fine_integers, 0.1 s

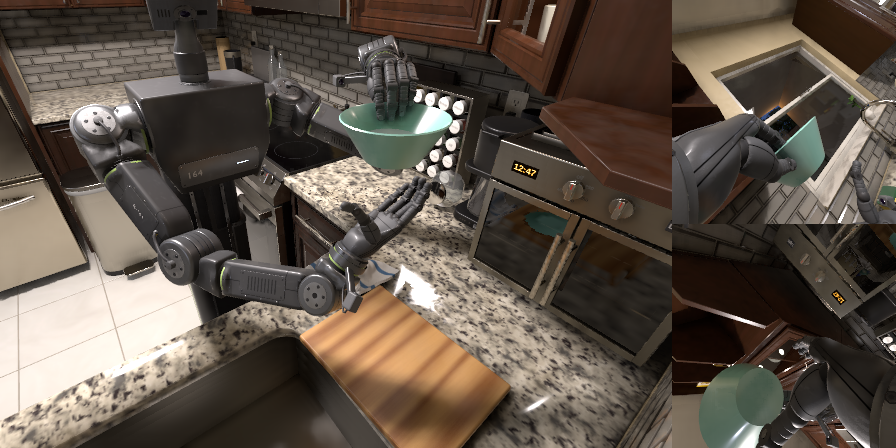R 598 86 379, 0 0 100, 16 99 0, 81, tips 12 -31 90, 18 109 91, 3 110 92, -11 110 88, -26 104 71. L 544 118 465, 63 -43 -65, -50 42 -76, 0, tips 14 -34 104, 18 -46 106, 4 -46 105, -10 -50 102, -22 -56 91. Camera 915 -245 628, -66 49 -57, 59 80 1
59821,8597,37913,-40,11,-1619,8060,1244,-3076,8973,1765,10930,9082,316,10976,9156,-1065,11025,8849,-2554,10438,7088,54380,11807,46544,-11093,22641,-10145,0,1364,-3416,10384,1813,-4630,10592,373,-4590,10512,-1046,-5027,10173,-2215,-5599,9133

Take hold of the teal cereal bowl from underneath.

59700,8601,39517,-32,-66,-1619,8060,1238,-2640,9314,1768,10429,9492,315,10561,9485,-1068,10605,9180,-2478,10109,7494,54338,11807,46639,-11067,22596,-10193,0,1277,-6736,8378,1582,-2272,9302,394,-3615,9998,-1016,-4703,10054,-2230,-5482,9118
